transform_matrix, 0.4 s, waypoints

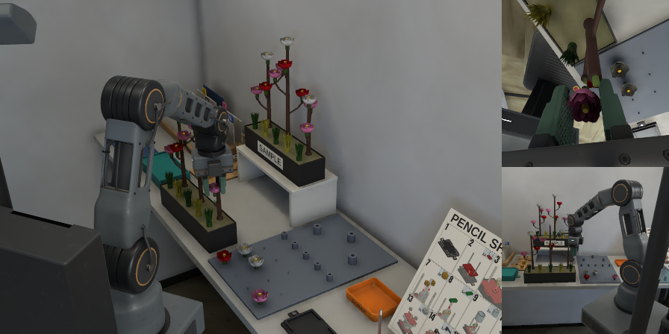R 464 5 986, 0 0 -100, 58 -82 0, 29. Camera -777 -683 1816, 79 37 -48, 41 -91 -3
matrix: 0.815 0.579 -0.002 0.464 0.579 -0.815 -0.002 0.005 -0.002 0.001 -1.000 0.986; gripper: 0.029

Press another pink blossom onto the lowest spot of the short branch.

matrix: 0.816 0.579 -0.002 0.464 0.579 -0.816 -0.002 0.005 -0.003 0.001 -1.000 0.974; gripper: 0.026
